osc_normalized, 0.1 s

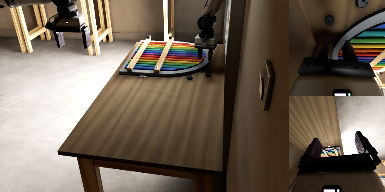R 443 74 298, 0 0 -100, 0 -100 0, 94. L 18 526 86, 0 0 -100, -19 -98 0, 37. Base. Camera 1387 594 669, -83 -23 -50, -24 97 -6

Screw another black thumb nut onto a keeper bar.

[0.000, 0.000, 0.000, 0.000, 0.000, 0.000, -1.00, 0.056, 0.032, -0.018, -0.003, 0.005, 0.042, 0.21, 0.000, 0.000, 0.000]
